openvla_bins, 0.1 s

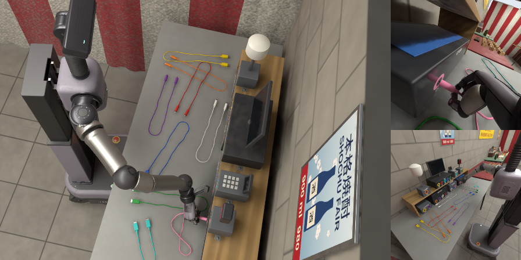R 16 388 1796, 41 48 78, -22 88 -42, 0, tips 14 35 90, 16 42 91, 5 38 53, -8 36 47. Base. Camera 1816, 7 -42 -91

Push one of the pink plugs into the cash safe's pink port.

128 128 128 128 128 128 0 128 128 128 128 128 128 128 128 128 128 128 128 128 128 128
